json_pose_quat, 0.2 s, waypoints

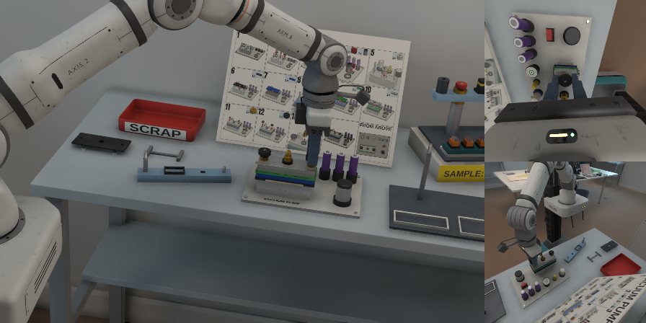R 446 -572 103, 0 -1 -100, -100 -5 0, 25. Base. Camera -1063 -479 863, 89 3 -46, 7 -99 7
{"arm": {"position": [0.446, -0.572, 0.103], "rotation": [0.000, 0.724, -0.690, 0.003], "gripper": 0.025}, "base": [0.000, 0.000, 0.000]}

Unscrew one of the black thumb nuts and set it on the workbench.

{"arm": {"position": [0.446, -0.572, 0.104], "rotation": [0.000, 0.733, -0.681, 0.003], "gripper": 0.015}}
